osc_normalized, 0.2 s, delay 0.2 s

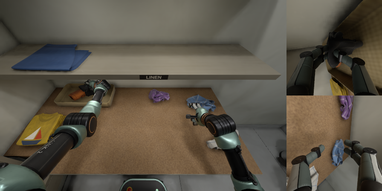R 488 -289 943, 71 0 -71, 71 0 71, 50, tips 0 -34 145, 12 33 147, -12 33 146. L 753 425 898, 47 73 -50, -28 -42 -87, 5, tips 0 6 143, 12 -17 147, -12 -16 147. Base. Head 0 48. Camera 133 0 1487, 67 0 -74, 0 -100 0

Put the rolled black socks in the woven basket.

[0.000, 0.000, 0.000, 0.000, 0.000, 0.000, 0.21, 0.000, 0.000, 0.000, 0.000, 0.000, 0.000, 0.000, 0.000, 0.000, -0.012, -0.023, -0.025, 0.000, 0.000, 0.000, 1.00, 0.000, 0.000, 0.000, 0.000, 0.000, 0.000, 0.000, 0.000, 0.000, 0.000, 0.000, 0.000, 0.000, 0.000]
